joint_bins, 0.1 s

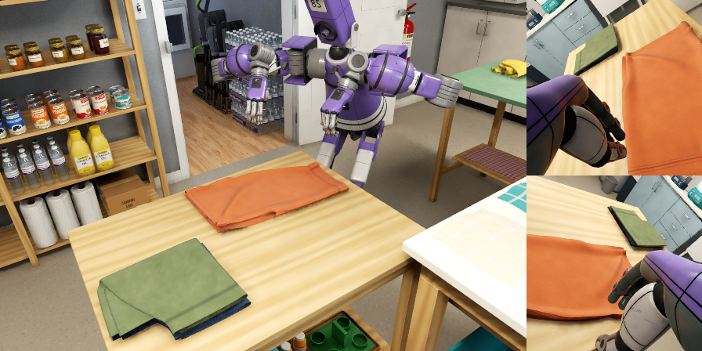R joints 119 52 -61 124 71 -91 53, 494 -137 1001, 0 0 -100, 97 25 0, 42, tips 15 18 124, 21 75 126, 4 75 125, -13 76 121. L joints 127 52 -71 124 73 -86 55, 495 125 1002, 0 0 -100, -97 26 0, 3, tips 14 -38 125, 21 -55 126, 4 -56 125, -12 -56 122. Torso joints 320. Base. Camera 1674 576 1590, -73 -45 -51, -49 87 -5

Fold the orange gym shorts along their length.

128 129 128 128 128 129 128 112 128 128 128 128 128 128 128 128 128 128 128 128 128 127 128 128 128 128 129 9 128 128 128 128 128 128 128 128 128 128 128 128 128 128 141 123
